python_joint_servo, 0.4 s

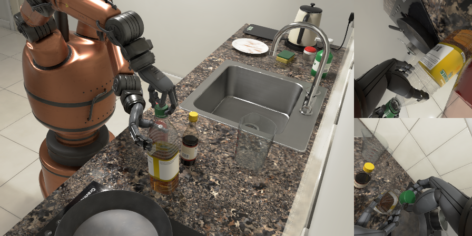R joints 20 42 14 54 -27 45 -5, 662 -362 276, 1 -1 -100, 100 -5 1, 30, tips 12 18 104, 20 60 105, 5 60 105, -9 34 51. L joints -44 97 -17 29 16 -11 -101, 652 -362 168, 98 -4 -17, 6 99 10, 66, tips 12 0 105, 17 -79 106, 3 -78 106, -11 -76 103. Torso joints 216. Camera 1019 -1023 780, -35 74 -58, 88 47 7
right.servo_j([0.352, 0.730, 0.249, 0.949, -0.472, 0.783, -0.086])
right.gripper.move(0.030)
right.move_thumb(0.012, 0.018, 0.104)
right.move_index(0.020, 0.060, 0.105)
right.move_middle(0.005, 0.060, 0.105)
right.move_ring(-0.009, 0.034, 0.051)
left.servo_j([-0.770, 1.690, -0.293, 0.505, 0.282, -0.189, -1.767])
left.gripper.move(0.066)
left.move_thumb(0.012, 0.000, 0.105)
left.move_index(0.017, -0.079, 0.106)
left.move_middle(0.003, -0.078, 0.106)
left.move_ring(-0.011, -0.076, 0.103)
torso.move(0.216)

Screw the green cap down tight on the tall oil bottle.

right.servo_j([0.131, 0.709, -0.056, 1.019, -0.619, 0.760, 0.502])
right.gripper.move(0.013)
right.move_thumb(0.018, 0.060, 0.084)
right.move_index(0.017, 0.038, 0.098)
right.move_middle(0.005, 0.039, 0.096)
right.move_ring(-0.009, 0.035, 0.048)
left.servo_j([-0.772, 1.695, -0.301, 0.497, 0.293, -0.183, -1.771])
left.gripper.move(0.051)
left.move_thumb(0.014, -0.026, 0.104)
left.move_index(0.017, -0.064, 0.106)
left.move_middle(0.003, -0.070, 0.106)
left.move_ring(-0.011, -0.072, 0.103)
